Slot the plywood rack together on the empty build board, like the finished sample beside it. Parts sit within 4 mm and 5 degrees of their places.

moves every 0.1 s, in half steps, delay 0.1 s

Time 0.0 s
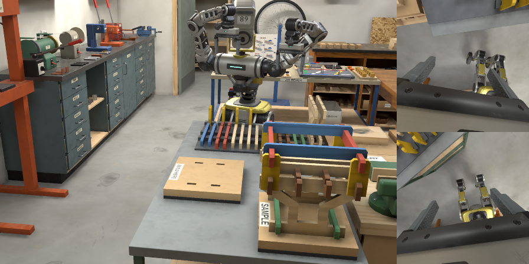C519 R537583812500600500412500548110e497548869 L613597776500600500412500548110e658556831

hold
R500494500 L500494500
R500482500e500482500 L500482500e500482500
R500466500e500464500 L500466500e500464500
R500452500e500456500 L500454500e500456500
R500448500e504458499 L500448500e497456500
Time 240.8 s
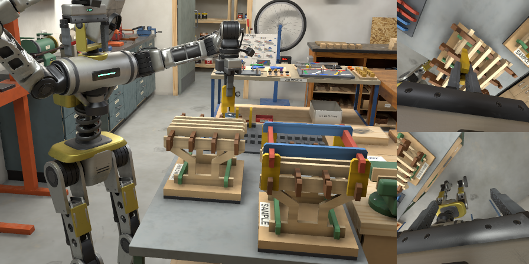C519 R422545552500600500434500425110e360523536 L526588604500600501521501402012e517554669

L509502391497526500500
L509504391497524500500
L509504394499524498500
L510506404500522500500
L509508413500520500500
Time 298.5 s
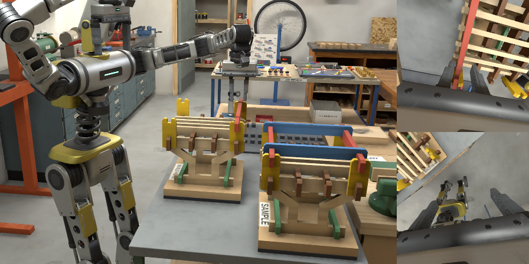C519 R438545558500600500449500414110e381523530 L534590605500600500401500514033e509555670

L498502608
L498510605
L498524602
L499542596
L499556588
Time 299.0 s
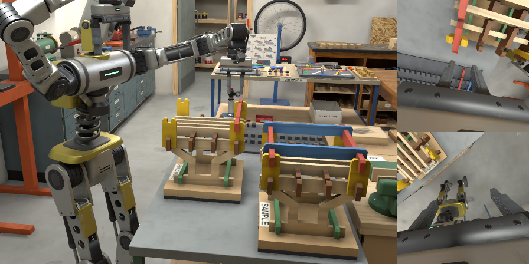C519 R438545558500600500449500414110e381523530 L533593634500600499401500514033e508558699

L499564585
L498564586e465526578
L498564586
L499564585
L499566585
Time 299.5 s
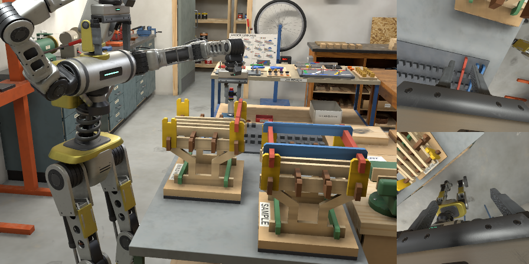C519 R438544558500600500449500414110e381523530 L533610658500600500401500514033e500567721

L498564586502500499500
L498564586
L499564585
L499564585
L498564586
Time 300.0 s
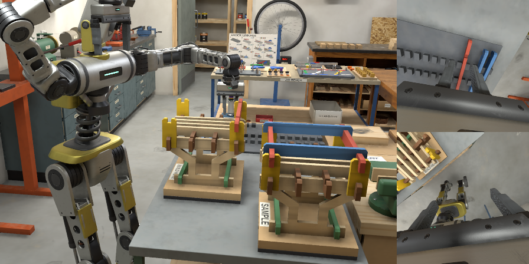C519 R438545558500600500449500414110e381523530 L533629684500600500401500514033e484573739

L498564586
L498562581
L499550567
L501536550
L501518526
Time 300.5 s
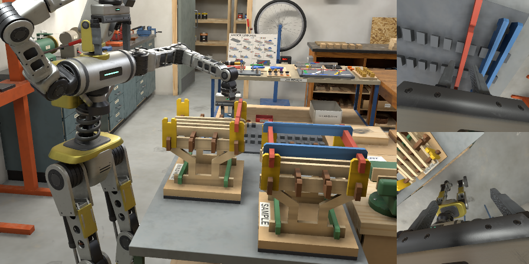C519 R438545558500600500449500414110e381523530 L533645705500600500401500514033e475573746

L499506508
L499500498
hold
L502504499501500502492
L500522497
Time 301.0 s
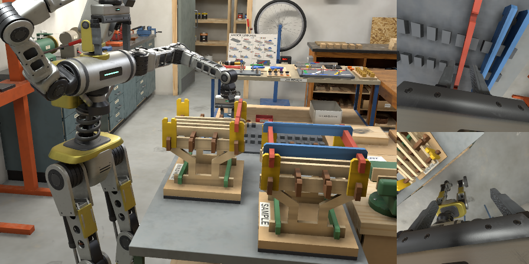C519 R438545558500600500449500414110e381523530 L533647707501600500401500514033e475573746

L499540496
L499544498
L500540500
L500538500
L500530500
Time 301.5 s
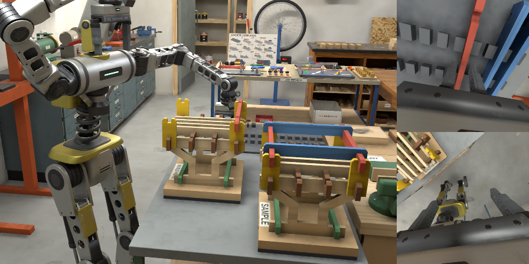C519 R438545558500600500449500414110e381523530 L533656707500600501401500514025e478574744

L500516500
hold
hold
L500500500498500501475
hold
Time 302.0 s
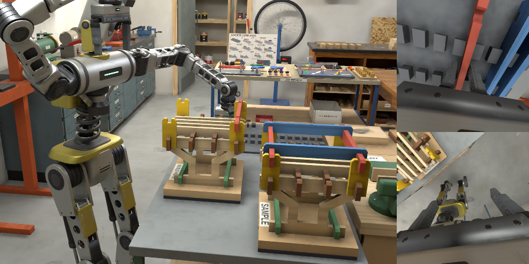C519 R438545558500600500449500414110e381523530 L533660706500600501401500514025e479575743

hold
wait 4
L500496500
L499470498
L496440493
L488422474
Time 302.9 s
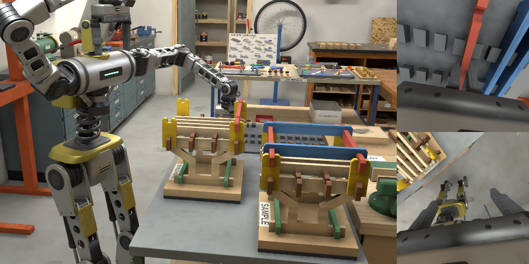C519 R439545558500600500449500414110e381523530 L533657706499600500401499514011e478575744

L478416453
L473416441
L472418437
L472420437
L472420437
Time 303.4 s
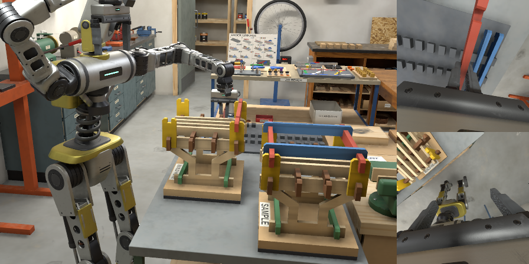C519 R438545558500600500449500414110e381523530 L527635694500600500401500514011e477573745

L471420435
L471420435500500500500
Re500500500 L471420435e540484470
L469424434
L467434428
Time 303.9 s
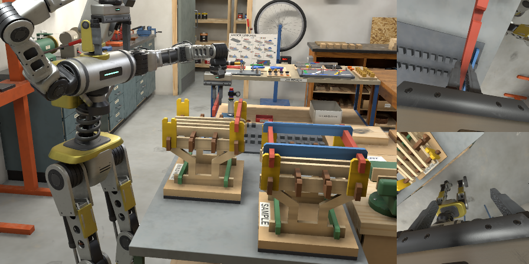C519 R438545558500600500449500414110e381523530 L519613677500600500401500514011e485571739

L463448418
L461458412
L460466408e550466430
L459468406
L457468408
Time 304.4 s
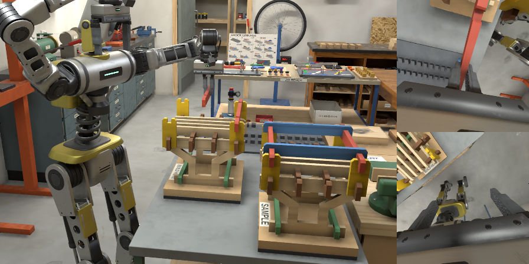C519 R438545558500600500449500414110e381523530 L507598652500600501401500514011e501562718

L457470408
L459472406
L457474405
L457480405e513464402
L457488405
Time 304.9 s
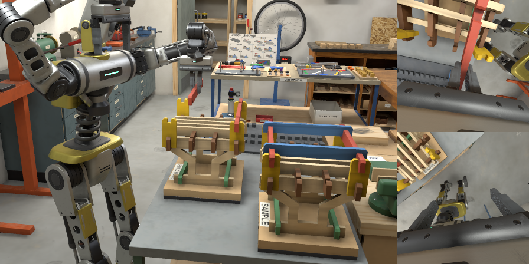C519 R438545558500600500449500414110e381523530 L496591629500600501401500514011e508555697

L456494403
L456496403
L458500409
L470510431
L482520458e492498460
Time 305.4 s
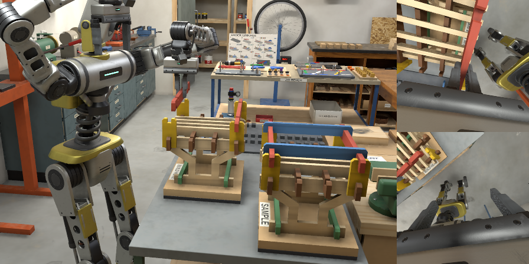C519 R438545558500600500449500414110e381523530 L483589601500600501401500514011e506549666

L491514481
L496504495499500498500
hold
L501500502
hold
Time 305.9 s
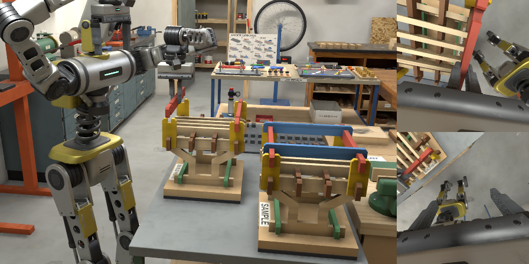C519 R438545558500600500449500414110e381523530 L481592597500600500401500514011e506548663

L503504500
L503508500
L501510502
L501510502
L500510500
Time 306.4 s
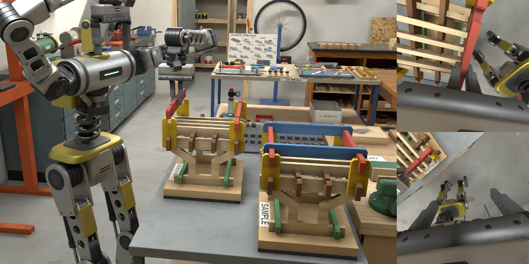C519 R438545558500600500449500414110e381523530 L482593597500600500401500514011e506550664

L500512500
L500512500
L500510500
L500512503
L500514503
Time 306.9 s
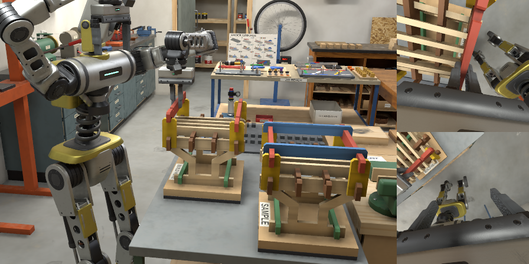C519 R438545558500600500449500414110e381523530 L482596597500600500401500514011e507551664

L500514503
L501512502
L500514503
L500514503
L500512503501500502500
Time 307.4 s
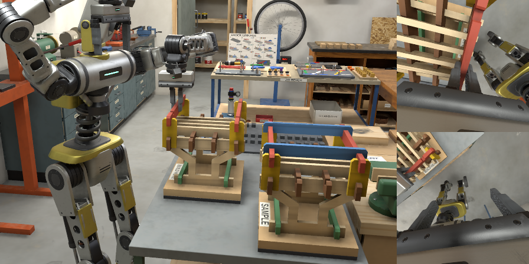C519 R438545558500600500449500414110e381523530 L482599597501600500401501514011e507552664

L501512504
hold
hold
L500506503
hold
L501500502500500500500
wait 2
